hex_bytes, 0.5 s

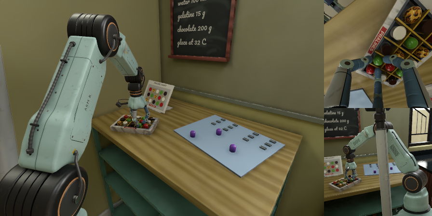R -134 403 781, 1 100 1, 23 -1 97, 29, tips 0 -23 146, 19 11 146, -20 11 146. Base. Camera 454, -1 39 92, 100 3 0

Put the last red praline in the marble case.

8DC8594AD80080080085080077F800873840800797842800800800800
